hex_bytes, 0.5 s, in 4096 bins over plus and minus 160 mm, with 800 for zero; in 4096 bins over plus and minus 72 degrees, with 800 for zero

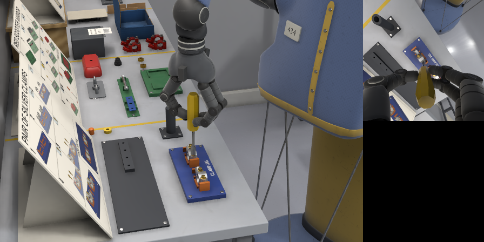R 14 677 1208, 0 100 0, 87 0 -49, 18, tips 0 -21 158, 15 20 160, -15 20 160. Base. Camera 813, -1 49 87, 100 2 0

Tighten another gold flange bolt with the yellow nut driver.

80D80680E7F1803DACF9F800800800800800800800800800800800800
